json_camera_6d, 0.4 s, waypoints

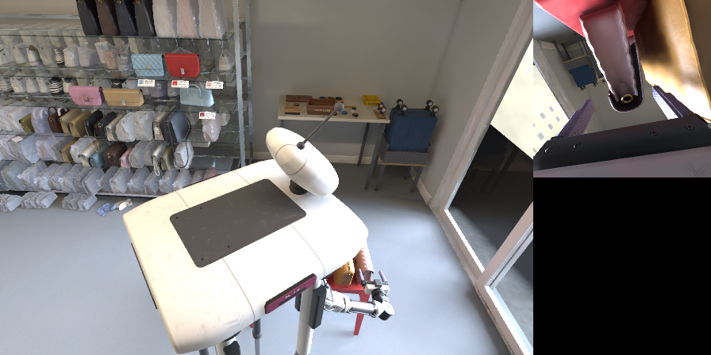R 551 506 1579, 0 -54 84, -100 -6 -4, 102. Base. Camera 1969, 1 -81 -59
{"arm": {"position": [0.551, 0.506, 1.579], "rotation": [-0.076, 0.841, 0.535, -0.997, -0.062, -0.044], "gripper": 0.102}, "base": [0.000, 0.000, 0.000]}

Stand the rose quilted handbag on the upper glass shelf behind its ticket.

{"arm": {"position": [0.553, 0.476, 1.645], "rotation": [-0.076, 0.843, 0.532, -0.997, -0.064, -0.042], "gripper": 0.102}, "base": [0.000, 0.000, 0.000]}
